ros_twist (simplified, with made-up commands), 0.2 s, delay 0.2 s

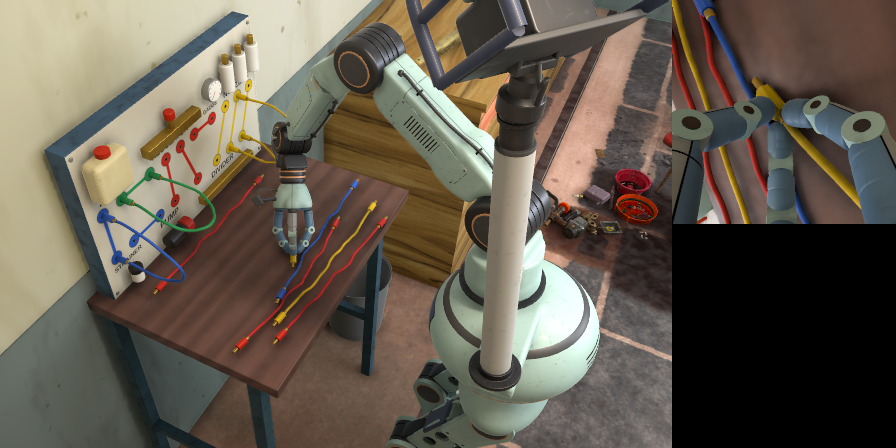R 422 26 860, -28 53 -80, 38 -70 -60, 7, tips 0 -16 147, 9 2 145, -9 2 145. Base. Camera -132 911 1948, 32 -64 -70, -89 -45 1

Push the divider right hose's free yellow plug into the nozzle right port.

twist: {linear: {x: -0.001, y: 0.002, z: 0.025}, angular: {x: -0.02, y: -0.01, z: 0.02}}
gripper: {position: 0.000}
thumb: {thumb_x: 0.000, thumb_y: 0.000, thumb_z: 0.000}
index: {index_x: 0.000, index_y: 0.000, index_z: 0.000}
middle: {middle_x: 0.000, middle_y: 0.000, middle_z: 0.000}
cmd_vel: {linear: {x: 0.000, y: 0.000}, angular: {z: 0.00}}
